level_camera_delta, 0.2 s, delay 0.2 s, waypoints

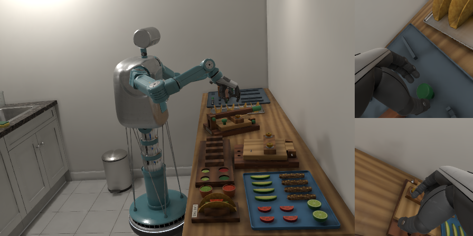R 234 458 1606, 5 99 16, 93 1 -36, 29, tips 15 17 124, 15 77 125, 6 43 74. L 315 676 2465, 0 100 0, -99 0 13, 44, tips 15 -17 124, 24 -76 125, 6 -77 125. Base. Camera 734, -3 31 95, 99 11 0

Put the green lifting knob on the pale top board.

R499500500499500500499t500500500m500500500 L499506499500500500499t500500500i500500500m500500500 B500500500
